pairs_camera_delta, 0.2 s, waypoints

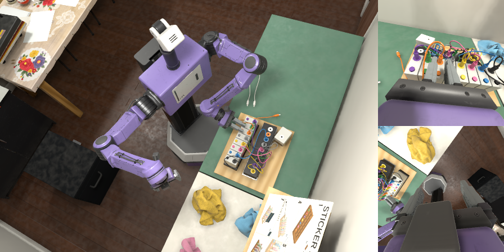R -92 246 1316, 17 36 92, -90 43 0, 94. L 282 9 1609, 87 50 6, -47 85 -25, 22. Base. Camera 2490, -17 -36 -92

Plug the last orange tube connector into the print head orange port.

R: position x=+0 y=+0 z=+0 | L: position x=-14 y=-9 z=-4 rotation rx=+0.0 ry=+0.0 rz=-0.1 | base forward=+0 left=+0 turn_left=+0.0
